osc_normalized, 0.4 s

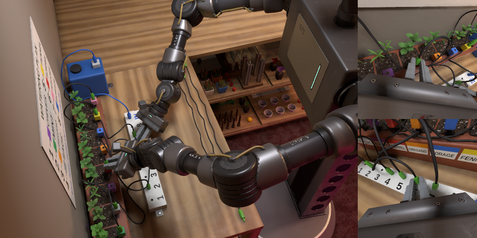R 654 -52 46, 62 48 -62, 61 -79 1, 11. L 754 83 141, 71 -33 -62, -42 -91 1, 11. Camera 631 744 1196, -10 -60 -79, -99 17 -1

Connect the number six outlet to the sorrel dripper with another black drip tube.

[0.000, -0.001, -0.003, -0.004, -0.011, 0.000, 0.52, -0.004, -0.004, 0.001, 0.001, -0.004, 0.000, 0.52]
